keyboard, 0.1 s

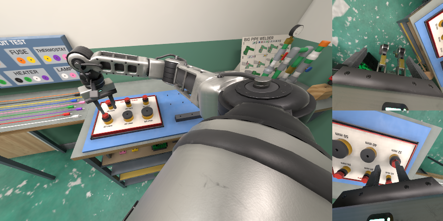R -253 341 343, 0 100 0, -78 0 -63, 41. L -338 158 2, 0 100 0, 60 0 80, 110. Base. Head -53 46. Camera 1215, 0 72 70, 100 0 0

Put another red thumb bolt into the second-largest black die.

R> d22 w3 q4
